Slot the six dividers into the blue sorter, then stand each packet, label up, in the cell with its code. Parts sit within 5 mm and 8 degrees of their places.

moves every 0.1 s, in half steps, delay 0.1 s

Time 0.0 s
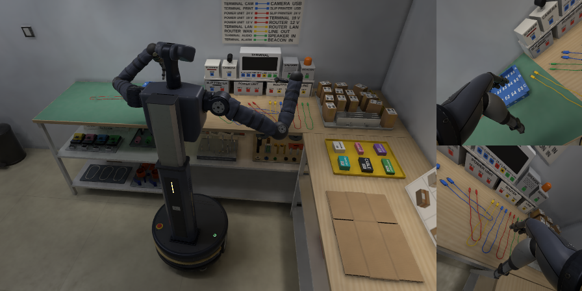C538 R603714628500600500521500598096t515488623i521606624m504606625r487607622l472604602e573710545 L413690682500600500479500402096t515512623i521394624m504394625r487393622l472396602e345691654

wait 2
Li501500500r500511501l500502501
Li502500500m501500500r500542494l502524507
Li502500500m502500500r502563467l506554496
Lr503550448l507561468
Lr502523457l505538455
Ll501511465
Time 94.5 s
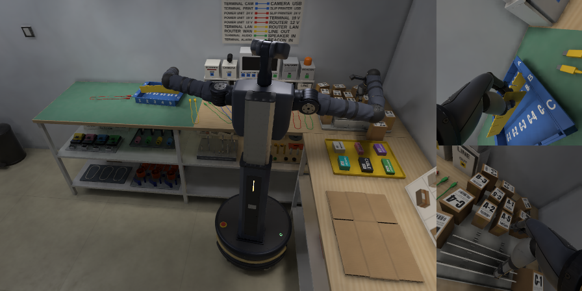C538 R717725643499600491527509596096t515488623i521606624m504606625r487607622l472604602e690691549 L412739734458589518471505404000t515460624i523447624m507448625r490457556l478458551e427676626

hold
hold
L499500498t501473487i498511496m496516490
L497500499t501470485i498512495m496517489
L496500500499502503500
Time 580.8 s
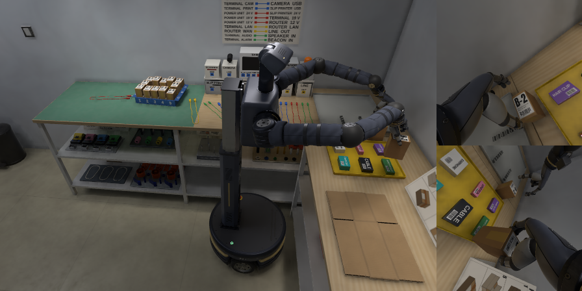C538 R711709518541585469535517592048t515515624i524580625m507578625r490542556l478542551e621659465 L733723596500600500401500514089t515505624i524401625m506401626r490460566l479460559e642667644

hold
hold
Rt500525495i500487498m499488498r500501500 L498512501
L497528499
L496548500
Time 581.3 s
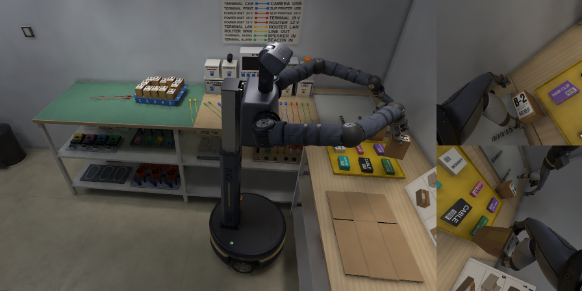C538 R711708518542585469535516592048t514515624i524580625m506579626r490543556l478542551e621659464 L733726596500600500401500514089t515505624i524401625m506401626r490460566l479460559e642668644

L497558499
L497556499498502501500
Rt503525495m499487497 L497544499
L498528501
L500514500
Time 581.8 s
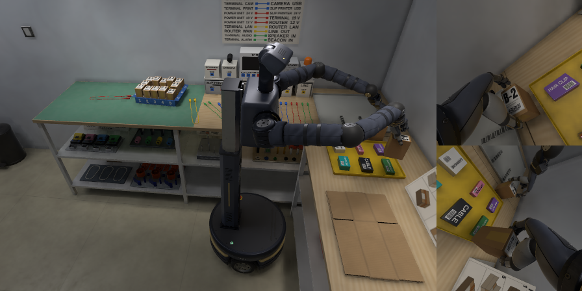C538 R711708518542585469535516592048t514515624i524580625m506579626r490543556l478542551e621659464 L732739596500600500401500515089t515505624i524401625m506401626r490460566l479460559e642674644

hold
L499502498
hold
hold
Lt500495500i500505500m500504500
hold
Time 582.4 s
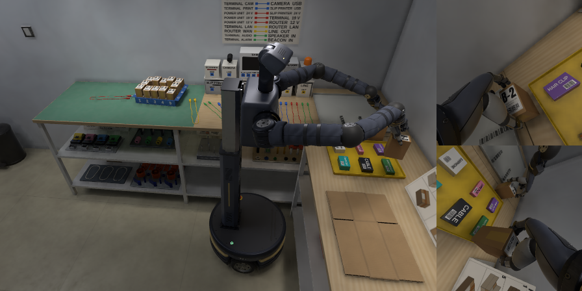C538 R711708518542585469535516592048t514515624i524580625m506579626r490543556l478542551e621659464 L732739596500600500401500515089t515505624i524401625m506401626r490460566l479460559e642675643

Lt500495500i500505500m500504500
Lt500495500i500505500m500504500
Lt500495500i500505500m500505500
Rt503525495i498487498 L498498501t500499500i499500500
Lt500494501i500502501m500501500
Lt501484501i499507501m500505500r500500498l500500499
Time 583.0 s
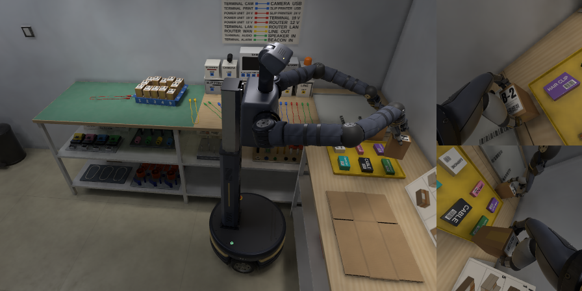C538 R711708518542585469535516592048t515515624i524580625m506578626r490543556l478542551e621659464 L732739596500600500401500515077t515500624i524407625m506408626r490460566l479460559e642675644

Lt501474499i499513500m500510499r500500497l500500497
Lt501473499i499514500m500512499
Li499514500r500500497
Lt501475498m500512498r500500497l501499498
R497498499 Lm500512499l501499498
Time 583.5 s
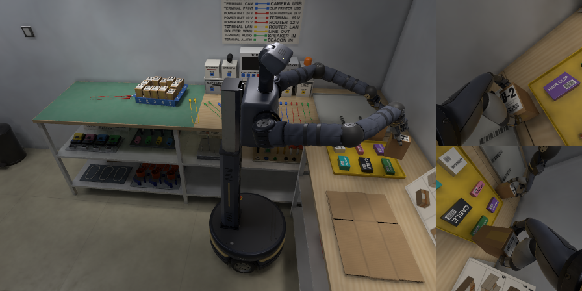C538 R711708518542585469535516592048t516515624i523580625m506578626r490543556l478542551e621659464 L732739596500600500401500515073t515496625i524408625m506408625r490460562l479460556e642675644

R487498494 Lr500500497l501499498
R473498483 L500496500l500500498
R451498469 L499490498r500499497l500500498
R433498459e457484433 L498480497
R423498451e446480427 L493464497l500499498
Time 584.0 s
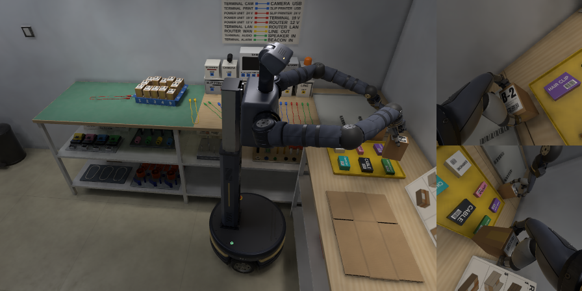C538 R704709514542585469535517592048t516515624i523580625m506578626r490543556l478542551e615657454 L733738596500600500401500515073t515496625i524408625m506408625r490459558l479459553e642674644

R419498448e440484429 L487448498r499499499e493466511
R418498449e437490431 L474436495e486460520
R416498450e433494433 L457432491
R420498453 L441430484r500499499
R426498456 L431434483
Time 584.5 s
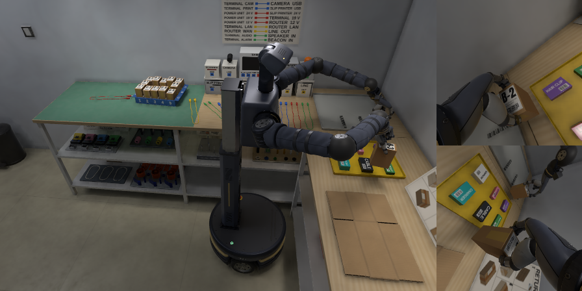C538 R683708500542585469535516592048t516515624i523580625m506578626r490543556l478542551e598655436 L726724594500600500401500515073t515496625i524408625m506408625r490458557l478458551e638665650

R444498466 L426438482
R463500478 L423444481
R482500490t501525495m500487497 L419452479
L415462479e473476526
L415468479e476478522
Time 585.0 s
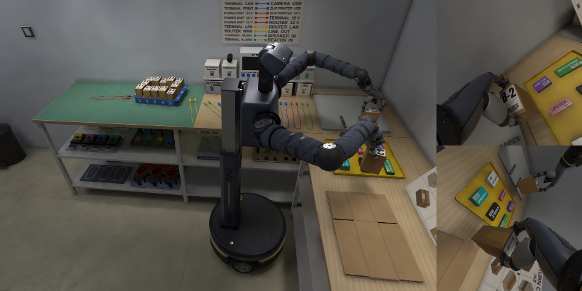C538 R672709494542585469535516592048t516515624i523580625m506578626r490543556l478542551e590656430 L705709589501600500401501515073t515496625i524408625m506408625r490458556l478458551e630658658

L420474481e480482517
R500498500 L438480484
L459488490
L480494494
hold
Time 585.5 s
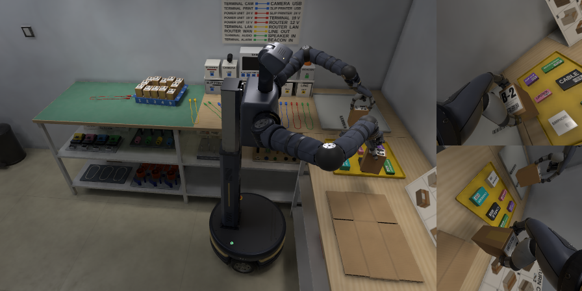C538 R672708494542585469535516592048t515515624i523580625m506578626r490543556l478542551e590656430 L689704585500600500401500515073t515496625i524408625m506408625r490458556l478458551e627656661

hold
L498500501
L498500501
Rt500525495 B500500509
B500500522
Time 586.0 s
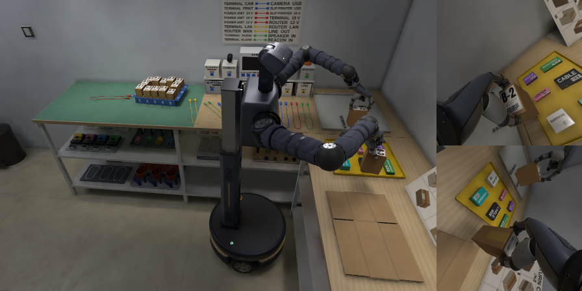C538 R673708494542585469535516592048t515515624i523580625m506578626r490543556l478542551e591656430 L689704585500600500401500514073t515496625i524408625m506408625r490458556l478458551e626656662

B500500529
B500500522
B499500509
B494500500
L499498494502500499500 B487500498
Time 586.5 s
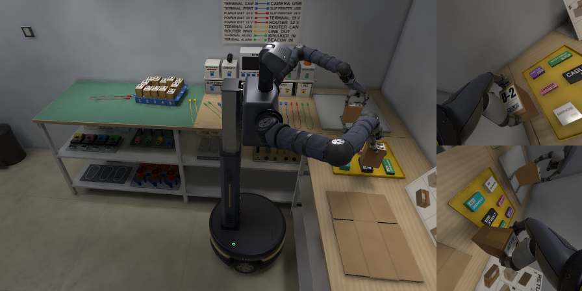C538 R676709503544585472529517594048t514515624i523580625m506578626r490543556l478542551e598656434 L686704595500600499400500508073t515496625i524408625m506408625r490458556l478458551e619656667

B480500499
L492496502 B473500499
B467500500
B460500500
B455500499
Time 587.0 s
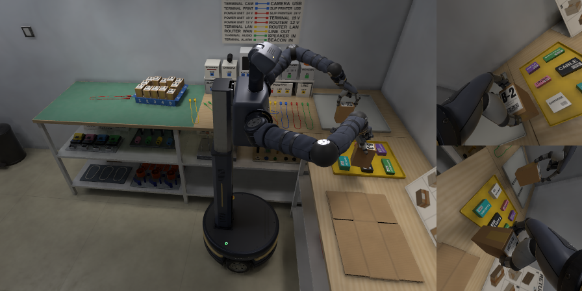C538 R660709505544585472529517594048t514515624i523580625m506578626r490543556l478542551e582656436 L671704596500600500400500508073t515496625i524408625m506408625r490458556l478458551e604655668

B449500499
B444500499
B440500499
B436500499
B433500499
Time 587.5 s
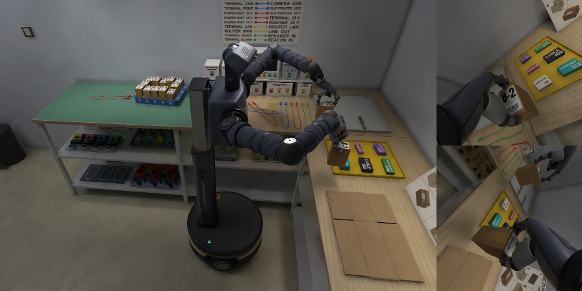C538 R630709508544585471529517594048t514515624i523580625m506578626r490543556l478542551e552656439 L641704599500600500400500509073t515496625i524408625m506408625r490458556l478458551e575655672

B430500499
B428500499
L498498501 B426500499
B426500499
Li500514500m499512499 B426500499
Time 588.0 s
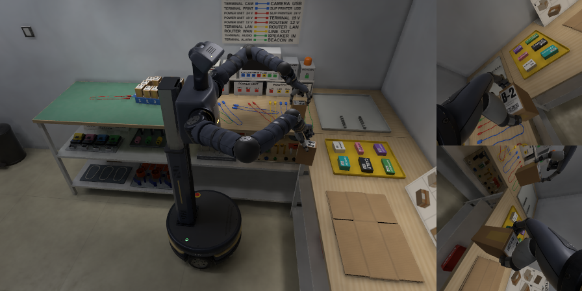C538 R592708512544585471530516594048t514515624i523580625m506578626r490543556l478542551e513656444 L603704604500600500400500509073t515496625i524408625m506408625r490458556l478458551e537655676

B426500499
B427500499
B429500499
B431500499
B434500499
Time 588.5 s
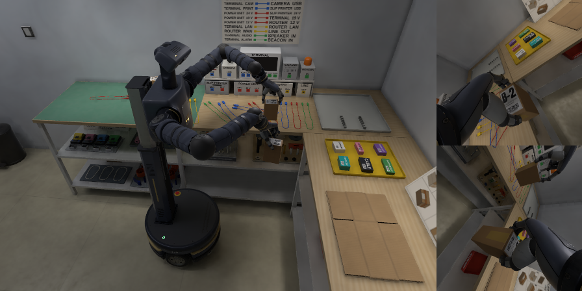C538 R553708517544585471530516594048t514515624i523580625m506578626r490543556l478542551e475656449 L565704609500600500400500509073t515496625i524409625m506408625r490458556l478458551e499655681

B439500499
B443500500
B448500500
B453500500
Rt502525495m500487496 B458500499
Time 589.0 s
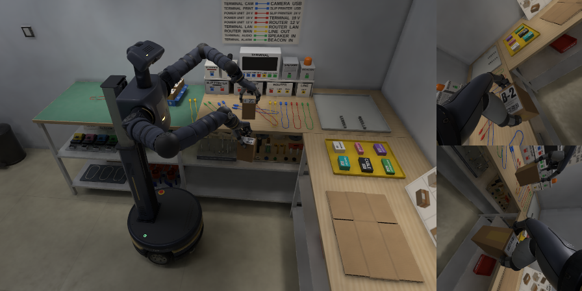C538 R524708521544585471530516594048t514515624i523580625m506578626r490543556l478542551e446656452 L536704612500600500400500510073t515496625i524409625m506408625r490458556l478458551e470655685

B464500499
B471500499
B478500500
B484500500
B491500500
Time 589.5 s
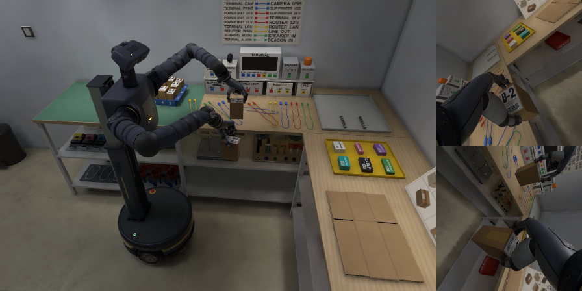C538 R509708522544585471530516594048t515515624i524580625m507578626r490543556l478542551e431656454 L521704614500600500400500510073t515496625i524409625m506408625r490458556l478458551e456655687

B497500501
B500500506
B501500512
B501500519
B500500526
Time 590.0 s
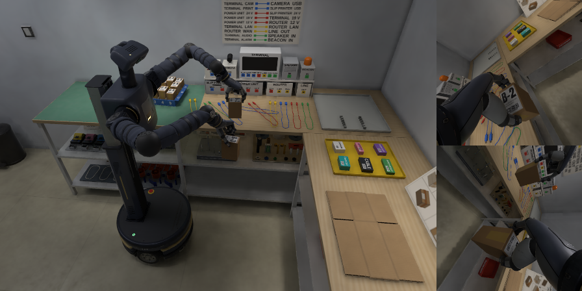C538 R511709526544585472528516595048t515515624i524580625m507578626r490543556l478542551e434656456 L520704618500600500400500507073t515496625i524409625m506408625r490458556l478458551e452655689

L498498504 B500500533
R499498503 B500500538
B500500544
B500500549
B500500555
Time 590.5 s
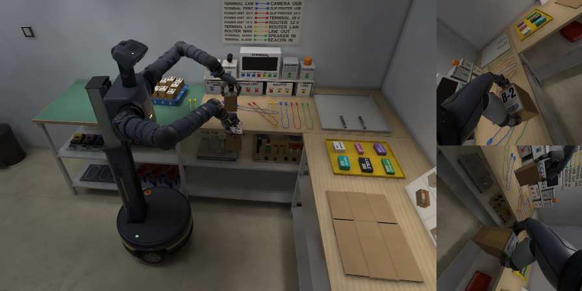C538 R517709547548585479513516598048t515515624i524580625m507578626r490543556l478542551e451656466 L512704639500600500400500492073t515496625i524409625m506408625r490458556l478458551e434656700

R497498502 L497498502 B500500560
B500500565
B500500569
R499498503 L498500501 B500500573
L498500501500498500500 B500500576
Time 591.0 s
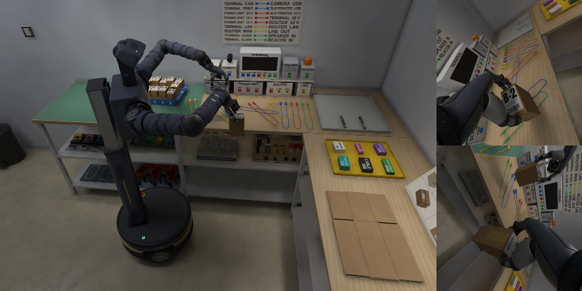C538 R520709583551585491489516598048t515515624i524580625m507578626r490543556l478542551e476656489 L493704671500600500405500468073t515496625i524409625m505408625r490458556l478458551e403656711

B500500579
B500500582
Rt503525495 B500500584
B500500585
B500500586
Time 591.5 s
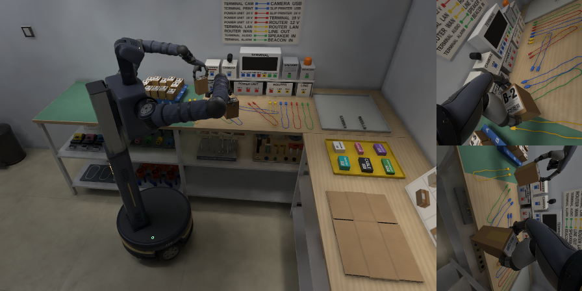C538 R511709626552585507461516590048t516515624i524580625m507578626r490543556l478542551e498656523 L459704703500600500420500441073t515496625i524409625m505408625r490458556l478458551e362656713

B500500587
B500500588
B500500587
B500500586
B500500584
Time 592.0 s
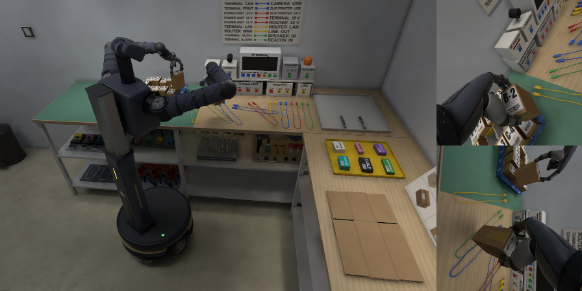C538 R489709667547585523434517573048t516515624i524580625m507578626r490543556l478542551e508656565 L415704723500600500442500418073t515496625i524409625m505408625r490458556l478458551e319656702

B500500582
B500500579
B500500576
B500500573
Rt500525495 B500500569
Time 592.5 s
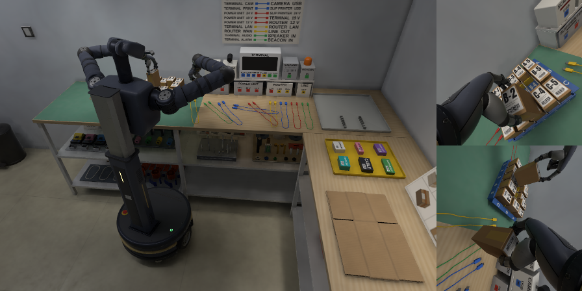C538 R458709696538585535416517551048t516515624i524580625m507578626r490543556l478542551e506656604 L372704729500600500468500405073t515496625i524409625m505408625r490458556l478458551e286656681

B500500565
L502498499 B500500560
B500500554
R502498499 B500500549
R503498498 B500500543
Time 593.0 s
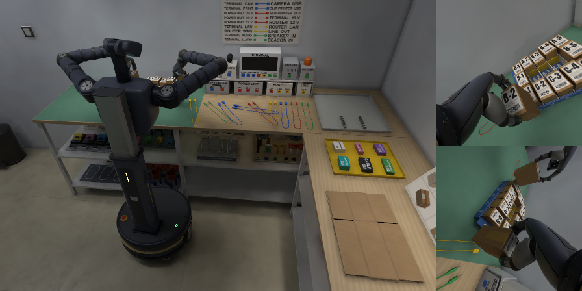C538 R431709711530585543407517532048t515515624i524580625m507578626r490543556l478542551e497656632 L339704725500600500489500401073t515496625i524409625m505408625r490458556l478458551e265656660

B500500537
B500500531
L502498499 B500500525
Li498513500m501512499 B500500519
R502498499 L503498501500502500500 B500500512
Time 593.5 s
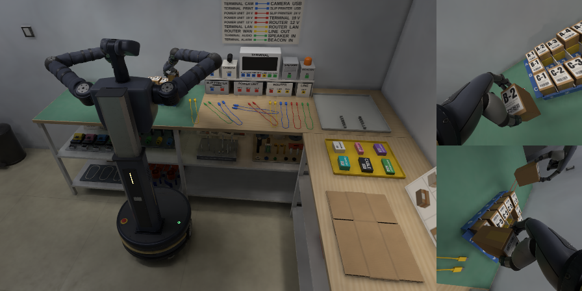C538 R416708717525585546404517522048t515515624i524580625m507578626r490543556l478542551e491656645 L323704720500600500500500400073t515496625i524409625m506408625r490458556l478458551e257656648

R503498498 L504500500
hold
hold
hold
hold
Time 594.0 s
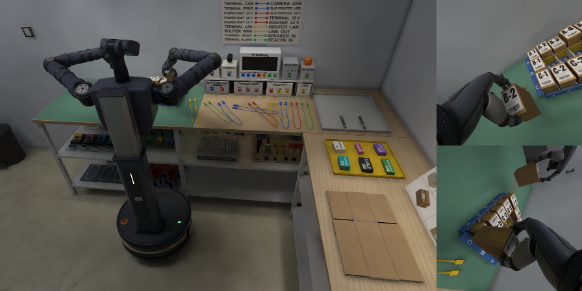C538 R415708717524585546404516521048t515515624i524580625m507578626r490543556l478542551e490656645 L323704720500600500500500400073t515496625i524409625m506408625r490458556l478458551e257656647

hold
R489498509 L509500499500504500500
R479498522 L522500501500508500500
R461496540 L539500502500514500500
R449496555 L551500504500518500500
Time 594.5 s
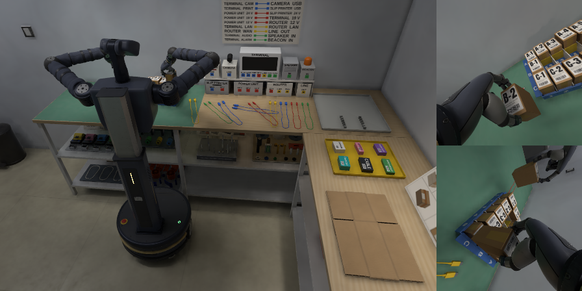C538 R411708722525585546404516521048t515515624i524580625m507578626r490543556l478542551e486655650 L327704720500600500494500400073t515496625i524409625m506408625r490458556l478458551e258655649

R439498565 L558500502499520498500
R437500569 L556500503499520498500
R436502567e422502552 L543500502500516500500
R436504567e419504547 L531500500500512500500
R436506565e420512542
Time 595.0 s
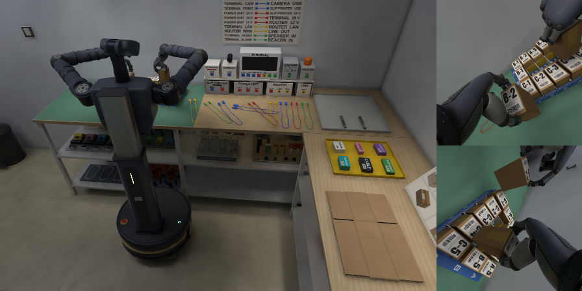C538 R394709740525586545404517521048t515515624i524580625m507578626r490543556l478542551e466656664 L340704721500600499479499402073t515496625i524409625m506408625r490458556l478458551e265655655

R442508559e424518537 L502498499
R455506546e439518527
R472504531e460510515
R489502513
hold
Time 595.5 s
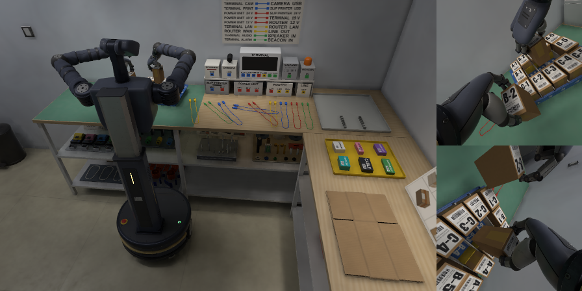C538 R384711750525586546404517521048t515515624i524580625m507578626r490543556l478542551e452660670 L340704721500600499478499402073t515496625i524409625m506408625r490458556l478458551e265655655

R501498497501500502500
hold
R500498500
hold
hold
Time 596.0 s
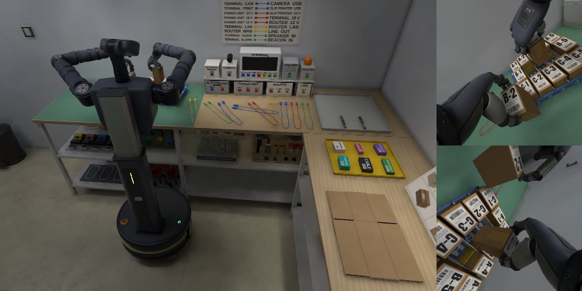C538 R384711750524586546404516521048t515515624i524580625m507578626r490543556l478542551e452660670 L340704721500600499478499402073t515496625i524409625m506408625r490458556l478458551e265655655

hold
R499498498
hold
R499498498
R499498498 L499498498
hold
R499496498
hold
R499498498
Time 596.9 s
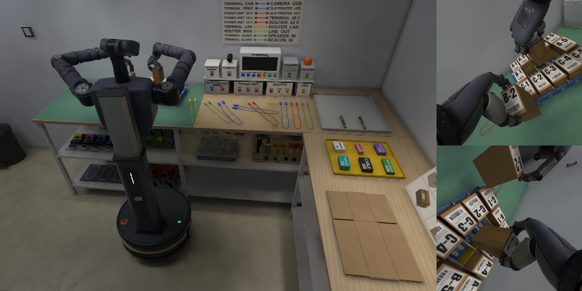C538 R384710750524586546404516521048t515515624i524580625m507578626r490543556l478542551e452660670 L340704721500600499478499402073t515496625i524409625m506408625r490458556l478458551e265655655

R499504498
R501512497502500499500
R501526497
R503538498504500500500
R502550499
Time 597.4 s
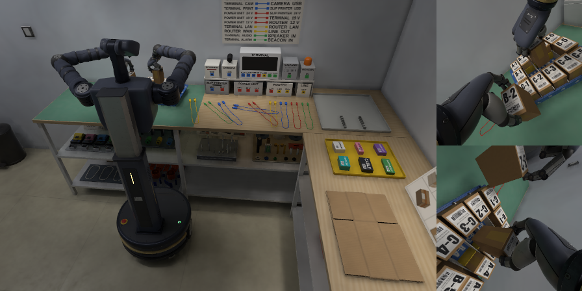C538 R384716750525585547404516521048t515515624i524580625m507578626r490543556l478542551e453662671 L340704721500600499478499402073t515496625i524409625m506408625r490458556l478458551e265655655

R502554499
R500548500
R499538498e496516505
R499528498e497506502
R501522497
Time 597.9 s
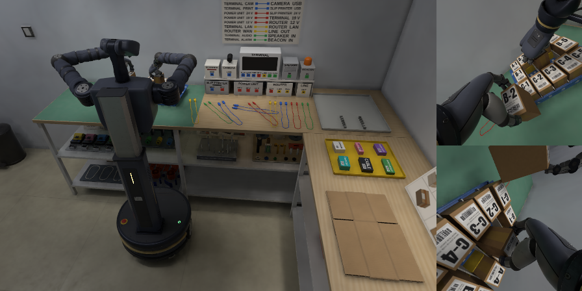C538 R384728750524584548404516521048t515515624i524580625m507578626r490543556l478542551e453667671 L340704721500600499478499402073t515496625i524409625m506408625r490458556l478458551e265655655

R502520499
R502518499
R500514500
R499508498
hold
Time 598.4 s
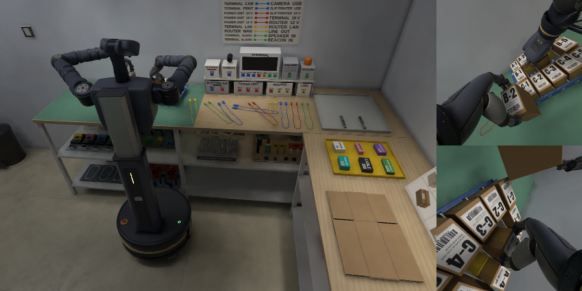C538 R384732750524584548404516521048t515515624i524580625m507578626r490543556l478542551e453669672 L340704721500600499478499402073t515496625i524409625m506408625r490458556l478458551e265655655

hold
hold
R500506500
R500514500
R499526498
R499532498
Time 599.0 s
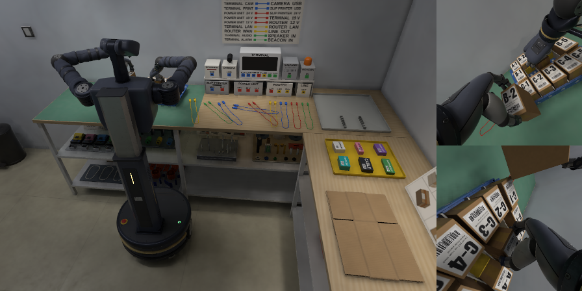C538 R384735750524584548404516521048t515515624i524580625m507578626r490543556l478542551e453671672 L340704721500600499478499402073t515496625i524409625m506408625r490458556l478458551e265655655

R500534500
R500528500
R501518497
R501508497
hold
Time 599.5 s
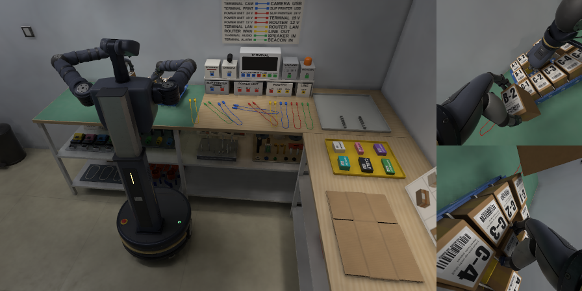C538 R384742750524584548404516521048t515515624i524580625m507578626r490543556l478542551e452675672 L340704721500600499478499402073t515496625i524409625m506408625r490458556l478458551e265655655

hold
R500500500t500519497i500491499m499490498
Rt500506500i500497500m500497500
Rt500499500i500501500m500501500
Rt500498500i500502500m500502500
Rt500498500i500503500m500503500
Rt500497500i500504500m500504500
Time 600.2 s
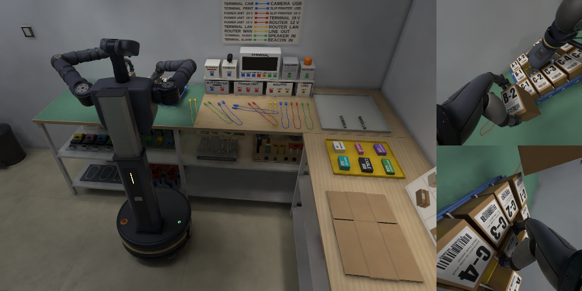C538 R384742750524584548404516521054t515512625i524582625m506581626r490543556l478542551e452675672 L340704720500600499478499402073t515496625i524409625m506408625r490458556l478458551e265655655

Rt500496500i500504500m500505500r500498504l501498502
Ri500501500r500499503l500499503
R499498498t500499500m500501499r500498507l501498506 L501500502
R500490500r500500504l500499503 L511498510
R502480499r500500504 L521498523
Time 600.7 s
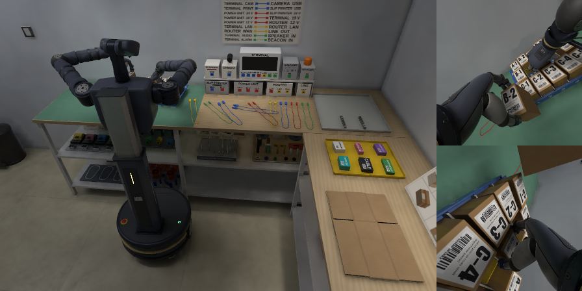C538 R384741750524584548404516521061t515509625i524585625m506585625r490541562l479540556e452675672 L341704721500600499478499402073t515496625i524409625m506408625r490458556l478458551e265655656

R503462498r500500502l500500502e505474497 L537498538e541488529
R510446497r500500502e512462493 L549498554
R529442490r500500502 L560498564
R551450480r500499501l500500502 L562500568
R574466471r500499501 L565500568
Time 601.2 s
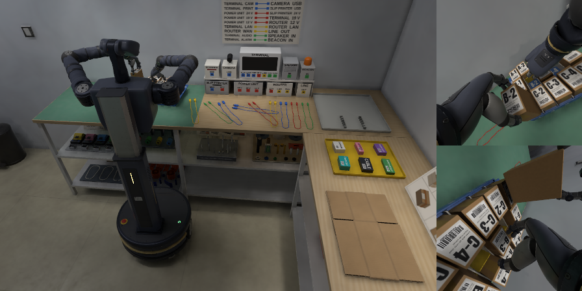C538 R390729748524584548404516521060t515509625i524585625m506585625r490541565l478540558e459667670 L353704736500600499478499402073t515496625i524409625m506408625r490458556l478458551e281654666

R589482465 L565502568
R595492461e585494455 L561506566
R595496461e580496451 L555508560
R595500461e577498446 L541506545
R595500461e574502441 L528506530
